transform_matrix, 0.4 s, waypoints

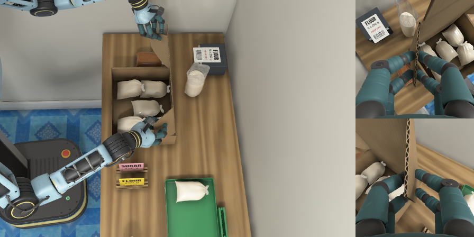R 583 -105 236, 69 45 -57, 54 -84 -1, 0, tips 18 -8 131, 19 6 130, -19 7 130, -19 -7 131. L 613 241 288, 38 -35 -85, -63 -77 3, 0, tips 18 8 131, 19 -6 130, -19 -8 131, -19 6 130. Base. Camera 457 -600 1465, 14 39 -91, 98 -15 9
right matrix: 0.485 0.538 0.690 0.583 0.296 -0.843 0.449 -0.105 0.823 -0.013 -0.568 0.236; gripper: 0.000; thumb: 0.018 -0.008 0.131; index: 0.019 0.006 0.130; middle: -0.019 0.007 0.130; ring: -0.019 -0.007 0.131
left matrix: 0.672 -0.634 0.383 0.613 -0.529 -0.773 -0.351 0.241 0.519 0.033 -0.854 0.288; gripper: 0.000; thumb: 0.018 0.008 0.131; index: 0.019 -0.006 0.130; middle: -0.019 -0.008 0.131; ring: -0.019 0.006 0.130
base: 0.000 0.000 0.000

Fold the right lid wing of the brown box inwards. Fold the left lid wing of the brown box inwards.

right matrix: 0.444 0.340 0.829 0.560 0.062 -0.935 0.350 -0.079 0.894 -0.105 -0.436 0.224; thumb: 0.018 0.003 0.126; index: 0.019 -0.007 0.123; middle: -0.019 -0.009 0.123; ring: -0.019 0.008 0.123
left matrix: 0.764 -0.395 0.510 0.581 -0.207 -0.899 -0.385 0.223 0.611 0.189 -0.769 0.277; thumb: 0.019 -0.002 0.126; index: 0.019 0.007 0.123; middle: -0.019 0.008 0.123; ring: -0.019 -0.007 0.123
